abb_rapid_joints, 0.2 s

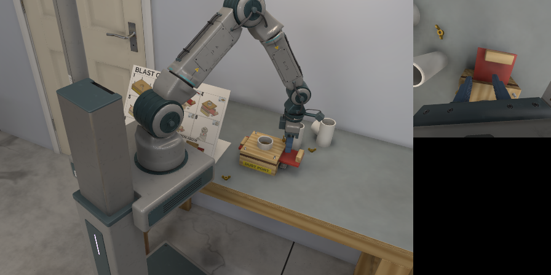R joints 10 45 -18 108 25 31 15, 504 -199 84, -1 0 -100, -86 -51 1, 40. Torso joints 597. Base. Camera -551 -699 944, 61 52 -59, 66 -75 2
MoveAbsJ [10.1,44.9,-17.9,108.4,24.6,30.9,14.9], vmax, fine, tool0;
g_MoveTo 40.5;
Set_torso [597.3];
Set_base [0.0,0.0,0.0];

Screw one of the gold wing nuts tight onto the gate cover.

MoveAbsJ [8.4,43.2,-17.6,112.2,25.0,28.7,15.5], vmax, fine, tool0;
g_MoveTo 40.4;
